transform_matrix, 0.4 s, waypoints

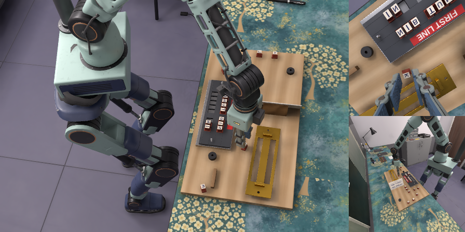R 427 -281 77, 0 1 -100, 56 83 1, 24. Camera 319 -952 1270, -6 54 -84, 99 -5 -11
matrix: -0.832 0.555 0.000 0.427 0.555 0.832 0.006 -0.281 0.003 0.005 -1.000 0.077; gripper: 0.024

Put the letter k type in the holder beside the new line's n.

matrix: -0.864 0.503 0.009 0.432 0.503 0.864 -0.003 -0.285 -0.009 0.002 -1.000 0.070
